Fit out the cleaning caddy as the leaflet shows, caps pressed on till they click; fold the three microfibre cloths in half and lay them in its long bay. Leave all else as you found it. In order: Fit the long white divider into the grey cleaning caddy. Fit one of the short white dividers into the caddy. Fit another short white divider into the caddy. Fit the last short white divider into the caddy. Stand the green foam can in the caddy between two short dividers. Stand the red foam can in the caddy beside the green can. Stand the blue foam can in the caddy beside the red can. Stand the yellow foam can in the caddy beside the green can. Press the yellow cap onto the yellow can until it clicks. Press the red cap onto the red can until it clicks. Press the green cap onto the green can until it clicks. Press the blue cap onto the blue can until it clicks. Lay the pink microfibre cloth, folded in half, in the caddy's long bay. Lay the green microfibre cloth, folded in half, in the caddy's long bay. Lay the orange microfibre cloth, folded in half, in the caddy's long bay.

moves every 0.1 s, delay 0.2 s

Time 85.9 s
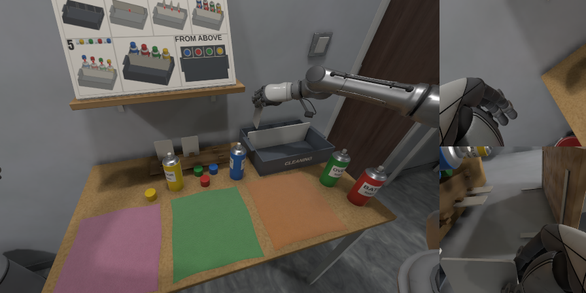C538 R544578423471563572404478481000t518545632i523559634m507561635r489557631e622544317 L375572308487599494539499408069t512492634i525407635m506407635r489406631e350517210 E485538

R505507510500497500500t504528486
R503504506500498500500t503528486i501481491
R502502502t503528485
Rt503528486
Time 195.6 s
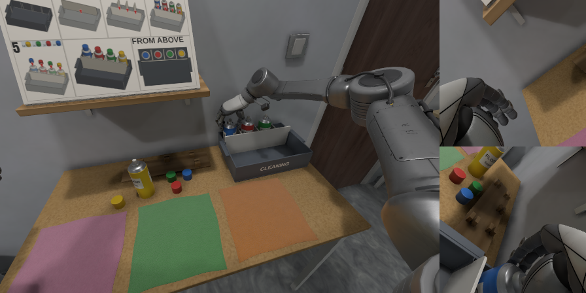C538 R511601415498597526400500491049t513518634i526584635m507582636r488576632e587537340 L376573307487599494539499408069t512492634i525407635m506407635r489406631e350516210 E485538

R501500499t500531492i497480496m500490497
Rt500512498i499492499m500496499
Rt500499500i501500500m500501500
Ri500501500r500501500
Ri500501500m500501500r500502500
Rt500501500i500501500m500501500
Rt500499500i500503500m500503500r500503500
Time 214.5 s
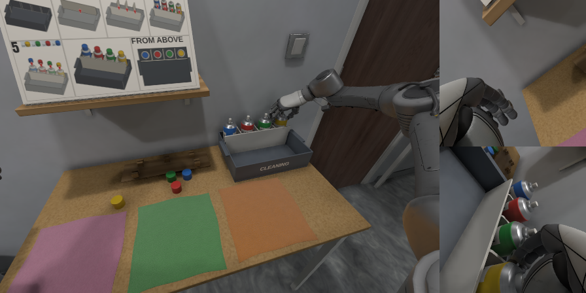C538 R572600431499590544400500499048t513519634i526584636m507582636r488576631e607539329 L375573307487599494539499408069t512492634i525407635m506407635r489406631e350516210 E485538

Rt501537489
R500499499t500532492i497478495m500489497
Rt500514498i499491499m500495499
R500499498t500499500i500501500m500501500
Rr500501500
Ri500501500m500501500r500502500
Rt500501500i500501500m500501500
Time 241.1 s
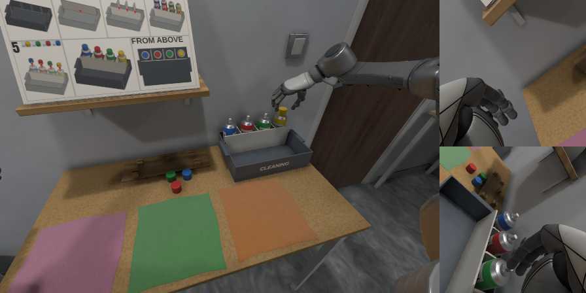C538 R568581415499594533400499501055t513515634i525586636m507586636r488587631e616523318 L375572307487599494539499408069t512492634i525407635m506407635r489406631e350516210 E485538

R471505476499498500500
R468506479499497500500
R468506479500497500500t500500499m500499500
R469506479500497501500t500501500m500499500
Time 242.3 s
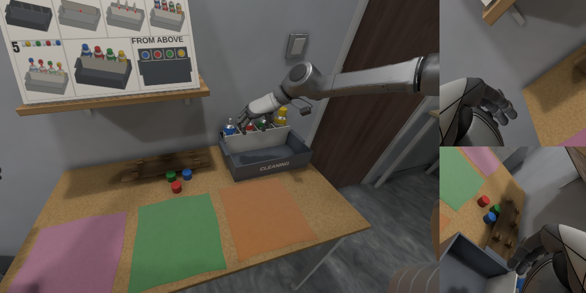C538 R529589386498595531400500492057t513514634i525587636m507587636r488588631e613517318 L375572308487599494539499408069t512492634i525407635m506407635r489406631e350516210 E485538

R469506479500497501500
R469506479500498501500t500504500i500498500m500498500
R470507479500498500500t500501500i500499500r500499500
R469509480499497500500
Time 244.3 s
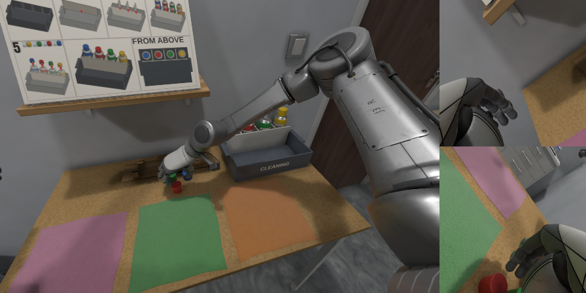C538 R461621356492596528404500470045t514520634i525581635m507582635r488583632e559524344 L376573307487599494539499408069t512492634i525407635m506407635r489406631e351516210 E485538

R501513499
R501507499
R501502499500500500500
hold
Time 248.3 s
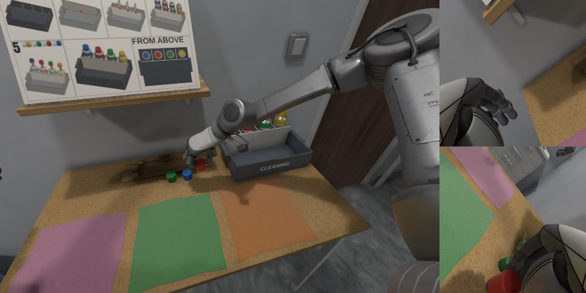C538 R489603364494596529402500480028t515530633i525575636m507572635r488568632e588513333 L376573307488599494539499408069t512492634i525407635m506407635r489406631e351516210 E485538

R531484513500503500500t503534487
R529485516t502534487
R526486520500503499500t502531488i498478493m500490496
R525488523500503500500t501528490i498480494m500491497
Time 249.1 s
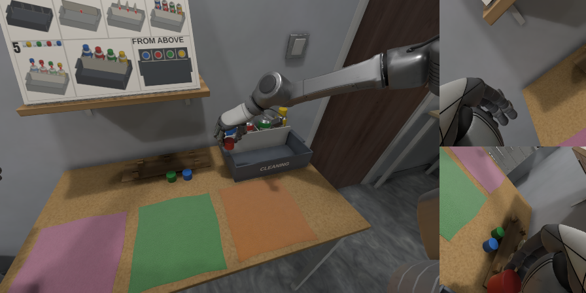C538 R513590381496596529401499488028t515529634i525575635m507572635r488568632e605514323 L375573308488599494539499408069t512492634i525407635m506407635r489406631e350516210 E485538

R525487524500503499500t501529490
R525486524500503500500t501529490
R525487523500503500500t502531489i497478493m500490496
R521491526501503500500t502534486i497476492m499489495
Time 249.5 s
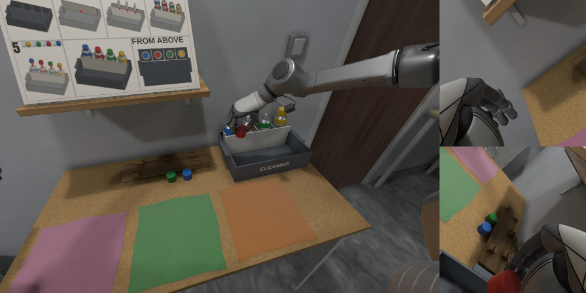C538 R524585391497596529400500492028t515529634i525575635m507572635r488568632e608515322 L375573308487599494539499408069t512492634i525407635m506407635r489406631e350516210 E485538

R514495530t502534486
R507499534t502534487m500489496
R503501536t502534487
R501502533t502534487
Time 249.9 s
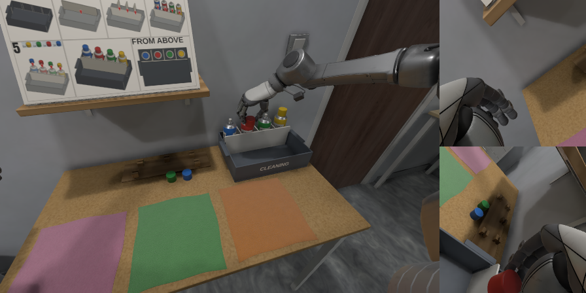C538 R531582405498596529400499494028t515529634i525575635m506572635r488568632e605519326 L375573308487599494539499408069t512492634i525407635m506407635r489406631e350516210 E485538

R501501528t502534486
R501500522t502534486
R501500516t502534487
R501500509t502534487
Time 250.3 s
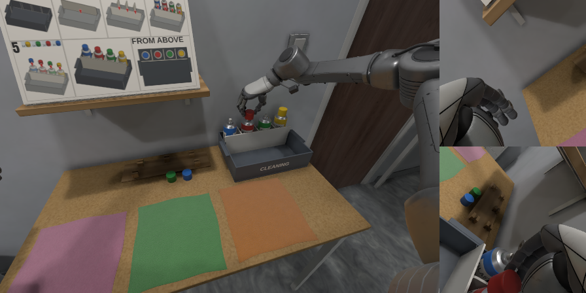C538 R532583416498596529400499494028t515529634i525575635m507572635r488568632e597524332 L376573307487599494539499408069t512492634i525407635m506407635r489406631e350516210 E485538

Rt501531489i498478493m500490497
Rt500523493i498482495m500492498
Rt500523493m500492497
Rt500524492
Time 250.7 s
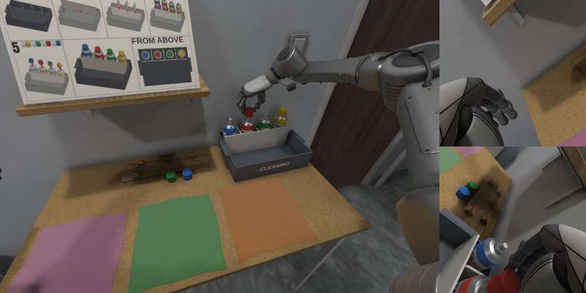C538 R532584420498596529400499494028t515529634i525575635m507572635r488568632e595525333 L376573307487599494539499408069t512492634i525407635m506407635r489406631e350516210 E485538

R500499500t500525492i498483495
Rt500525492
R501501501498500502500t500524492
R501502502497500503500t500524492
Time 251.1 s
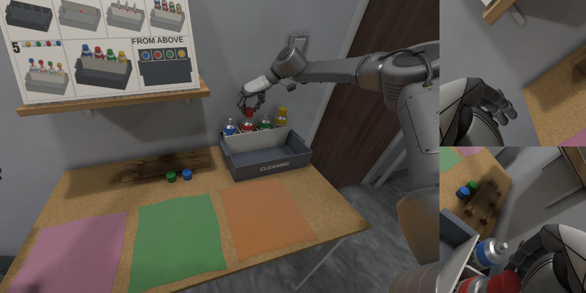C538 R532584420498595530400500494028t515529634i525575635m507572635r488568632e595525334 L375573307487599494539499408069t512492634i525407635m506407635r489406631e350516210 E485538

R501503503497500504500t500524492
R501503503497500504500t500524492
R501504501t500524492
R500504499t500524492
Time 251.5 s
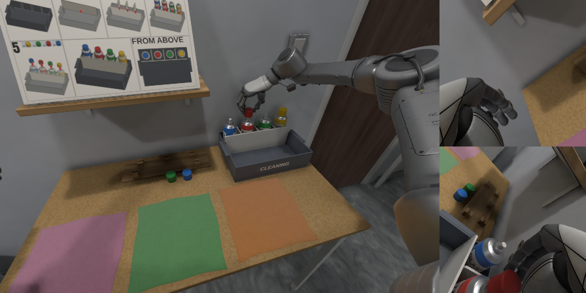C538 R532585422493596525400495494028t515529634i526575635m507572635r488568632e593529335 L376573307487599494539499408069t512492634i525407635m506407635r489406631e350516210 E485538

R501503499t500524492
R501503499t500524492
R500503499t500524492
R500503498t500524492
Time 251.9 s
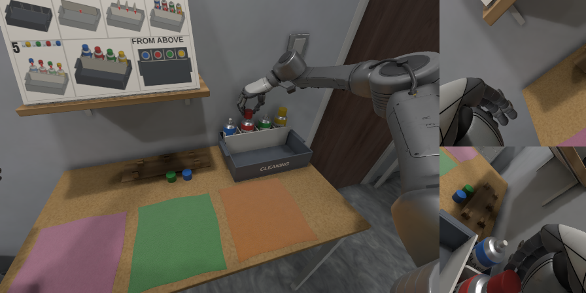C538 R532587422492597525400493495028t515529634i526575635m507572635r488568632e593530336 L376573307487599494539499408069t512492634i525407635m506407635r489406631e350516210 E485538

R501503498t500524492
R501502499t500524492
R500502499t500524492
R500503499t500525492
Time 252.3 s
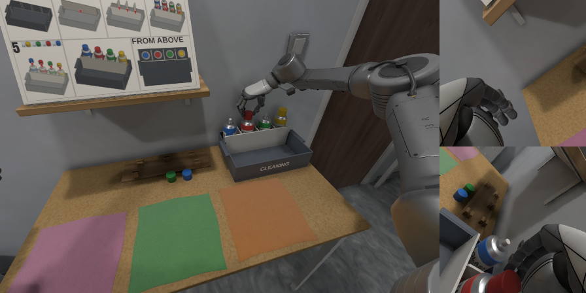C538 R532589422492597525400494495028t515529634i526574635m507572635r488568632e593531336 L376573307487599494539499408069t512492634i525407635m506407635r489406631e350516210 E485538

R500503499t500525492
R500502499t500525492
R501502499t500524492
R501503499t500526491i497482494
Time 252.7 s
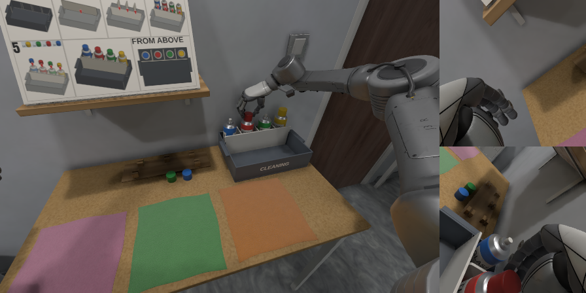C538 R532590422492597525400494495028t515529634i526574635m507572635r488568632e593531336 L375573307487599494539499408069t512492634i525407635m506407635r489406631e350516210 E485538

R500505500t501530490i497480494m499491497
R500506500t502533488i497478493m499490496
R501506499t502535486i497477492
R501507499t502535486
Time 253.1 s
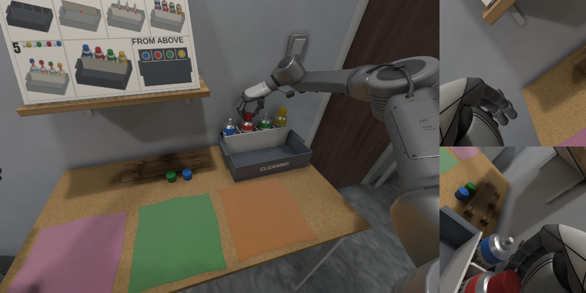C538 R532590422492597525400493495028t515529634i525574635m506571635r488568632e593532337 L375573308487599494539499408069t512492634i525407635m506407635r489406631e350516210 E485538

R501508500t502535487
R501509500t501534487
Rt501534487
R501509500t501534487
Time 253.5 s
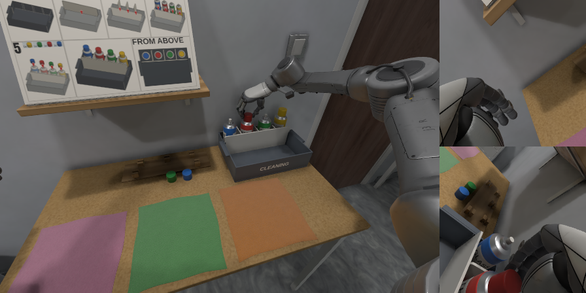C538 R532591422492596525400493495027t515529633i524575635m506572635r488568632e593532337 L375573308487599494539499408069t512492634i525407635m506407635r489406631e350516211 E485538

Rt501534487
Rt501534487
Rt501534487
R501508500t501534487
R501506500t501534487
R501504500t501534487
R501501500t500534487
R501499499t500534487
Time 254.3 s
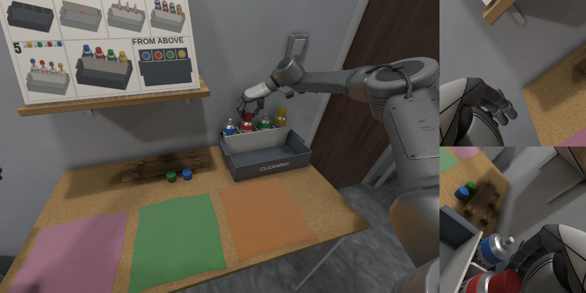C538 R532591422493597525400494495028t515529633i524575635m506572635r488568632e593532337 L375573308487599494539499408069t512492634i525407635m506407635r489406631e350516210 E485538

R501497499t500534487
R501496499t500534487
R500495499t500534487
Rt500534487
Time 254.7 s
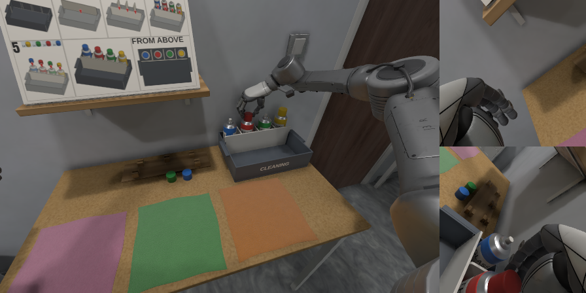C538 R532590422493597524400494495028t515529634i524575635m506572635r488568632e593531336 L376573307487599494539499408069t512492634i525407635m506407635r489406631e350516210 E485538

R501496498t500534487
Rt500534487
Rt500534487
Rt500534487
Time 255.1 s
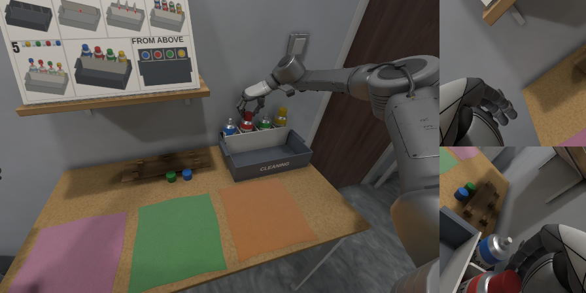C538 R532589422492597525400494495028t515529634i524575635m506572635r488568632e594531336 L376573307487599494539499408069t512492634i525407635m506407635r489406631e350516209 E485538

Rt499534487
R500500499t499534487
R500501499t499534487
R500502499t499534487
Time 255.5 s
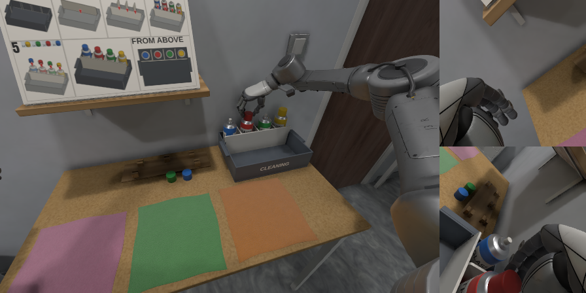C538 R532590422492597525400494495028t515529634i524575635m506572635r488568632e593531336 L376573307487599494539499408069t512492634i525407635m506407635r489406631e350516209 E485538

R500501498t499534487
R501501498t499534487
Rt499534487
Rt499534487
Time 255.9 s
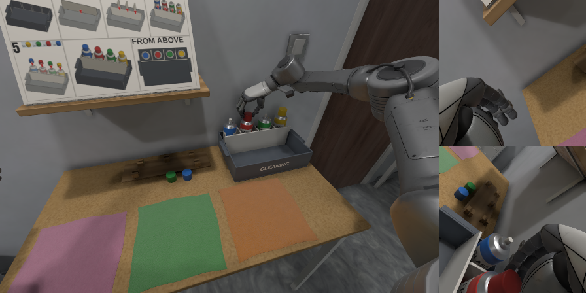C538 R532590422492597525400494495028t515529634i524575635m506572635r488568632e594532336 L376573307487599494539499408069t512492634i525407635m506407635r489406631e350516210 E485538

Rt499534487
Rt498526491i499482495m501492497
Rt499509498i500494499m500497499
Rt500499500i499500500m500501500
Ri499501500r500501500
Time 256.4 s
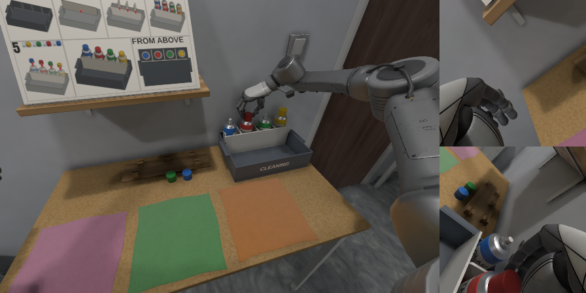C538 R532590422492597525400493495028t515529634i525575635m507572635r488568632e593532336 L376573307487599494539499408069t512492634i525407635m506407635r489406631e350516210 E485538

Rm500501500r500502500
Rt500500499i500501500m500501500
Rt500498500i500502500m500503500r500504500
Rt499492500i500507500m500507500r500508500
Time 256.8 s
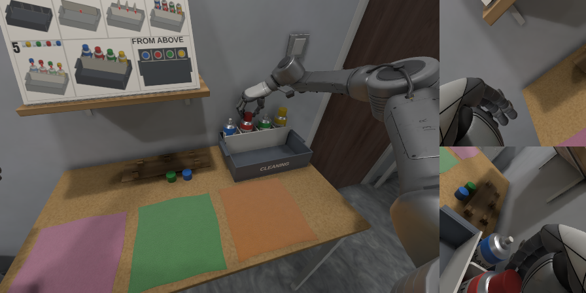C538 R532591422492597525400494495033t515527633i524577636m506574635r488570632e593532336 L376573307487599494539499408069t512492634i525407635m506407635r489406631e350516210 E485538

Rt498491501i500510500m500510500r500511500
Rt499494501i500507500m500506500r500510500
Ri500502500
Ri500498500
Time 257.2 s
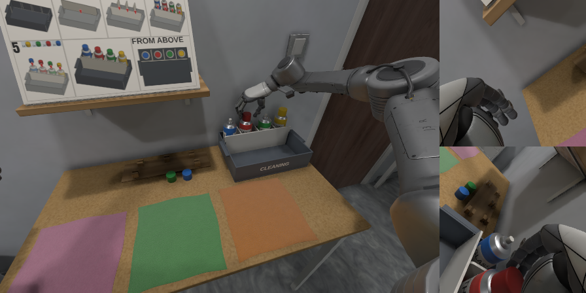C538 R532591422492597525400494495050t513519634i525586636m506583635r488581632e593532336 L376573307487599494539499408069t512492634i525407635m506407635r489406631e350516210 E485538

Ri500497500
Ri500497500
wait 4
R500499498
hold
hold
R500493498
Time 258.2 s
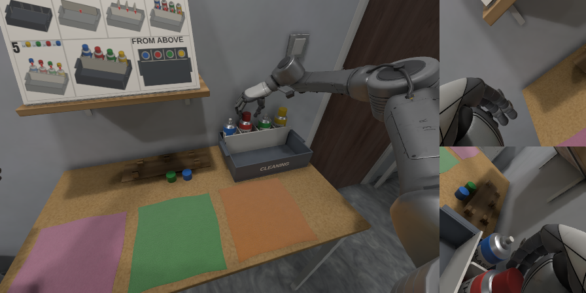C538 R532591422492597525400494495048t513519634i524583636m506583635r488583632e594532336 L376573307487599494539499408069t512492634i525407635m506407635r489406631e350516210 E485538

R500485497t500499500i500501500m500501500r500501500
R501478496
R500476492r500501500
R496483481500501499500t500498500i500502500m500502500r500502500
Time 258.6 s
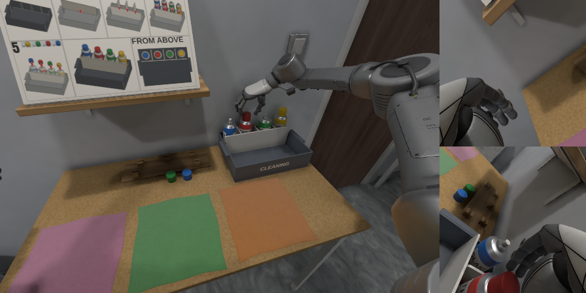C538 R532585421492597525400494495049t513518634i524583636m506584635r488584632e594529335 L376573307487599494539499408069t512492634i525407635m506407635r489406631e350516210 E485538

R492491470500501498500t500499500i500501500m500501500
R491496464500500497500t500497500i500503500m500503500r500503500
R490498462500500497500t500499500i500501500m500501500r500501500
R489500463500500498500t499496500i500504500m500503500r500503500e510484488
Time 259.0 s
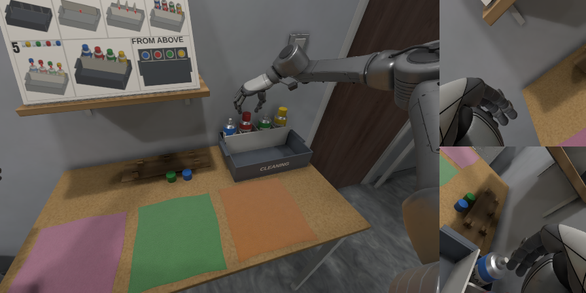C538 R529581410496597525400497496052t513517634i525585636m506585635r488586632e600521329 L376573307487599494539499408069t512492634i525407635m506407635r489406631e350516210 E485538

R488502465500500498500t500499500i500501500m500501500r500501500
R485506467t500498500i500502500m500502500r500502500
R482511469500500500500t500500499i500499500m501500500r501500500
R480514470501499501500
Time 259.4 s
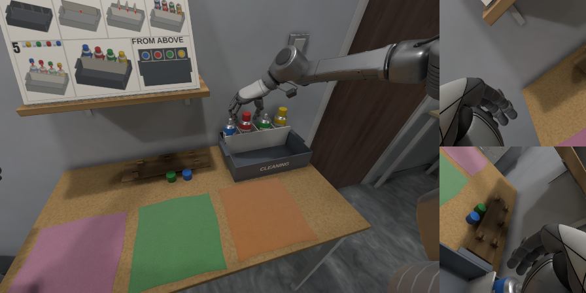C538 R523582395499597526400500496057t513514634i525588636m506588635r488588632e605515324 L375573308487599494539499408069t512492634i525407635m506407635r489406631e350516210 E485538

R479514470t500501500i501500500r500499500
R480514471501499500500i500499500m500499500
R480514471501499500500m499500500
R479514471501498501500t500505500i500497500m499499500
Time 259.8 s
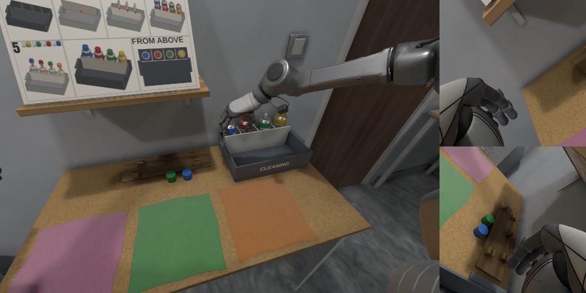C538 R514589383499596528400500495056t513515634i525587636m507587635r489587632e604513324 L375573308487599494539499408069t512492634i525407635m506407635r489406631e350516210 E485538

R478514473501499501500t500501500i500499500m500498500r500499500
R474515480501499500500t500504500i500498500
R469514488502499500500t500499500r500498500
R467515492t500500499m500499500
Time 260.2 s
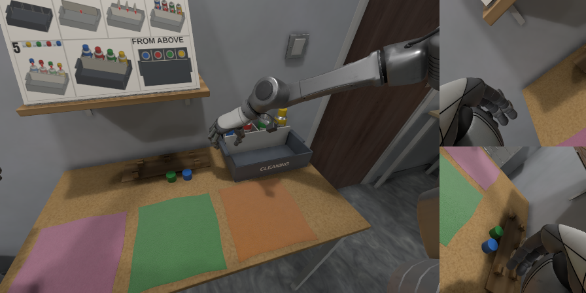C538 R501596372498595530400500494051t513518634i525585636m507585635r488587632e598511326 L375573308487599494539499408069t512492634i525407635m506407635r489406631e350516210 E485538

R466515494501499501500t500500499i500499500m500498500r500498500
R466514495t500501500
R466515495502499500500i500498500r500498500
R466515495t500503501i500498500
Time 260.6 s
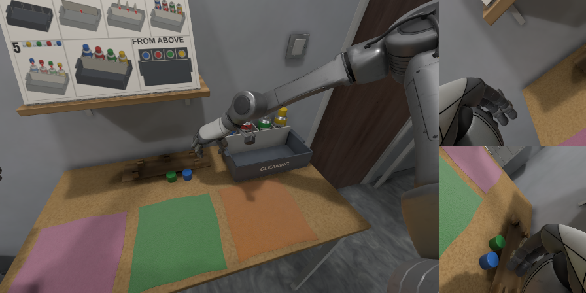C538 R488602370498595531400500493050t513518633i525584636m507584635r489585632e584510333 L376573308487599494539499408069t512492634i525407635m506407635r489406631e351516210 E485538

R466514494t500508499i500495499m500498499r500498500
R467514495502499501500t500501500i500499500m500499500
R467515495t500499500m500498500r500498500
R467515496i500501500
